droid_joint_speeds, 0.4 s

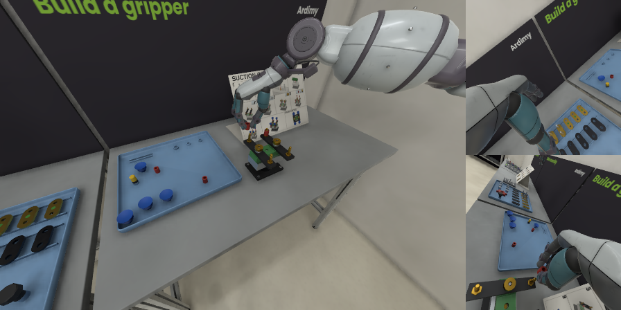R joints 138 63 -97 111 116 -58 -27, 668 -190 179, 2 4 -100, 33 94 4, 7, tips 21 44 153, 34 72 155, 9 71 154. L joints 45 81 36 116 88 -104 21, 505 547 357, 0 0 -100, -100 0 0, 119, tips 21 14 152, 30 -130 154, 6 -130 154. Torso joints 368. Base. Head -15 42. Camera 237 -22 445, 72 -19 -67, -26 -97 0

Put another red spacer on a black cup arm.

[-0.05, 0.06, 0.01, 0.04, -0.02, 0.03, -0.06, 1.00, 0.000, 0.000, 0.000, 0.000, 0.000, 0.000, 0.000, 0.000, 0.000, 0.00, 0.00, 0.00, 0.00, 0.00, 0.00, 0.00, 0.00, 0.000, 0.000, 0.000, 0.000, 0.000, 0.000, 0.000, 0.000, 0.000, 0.000, 0.000, 0.000, 0.000, 0.00, 0.00]
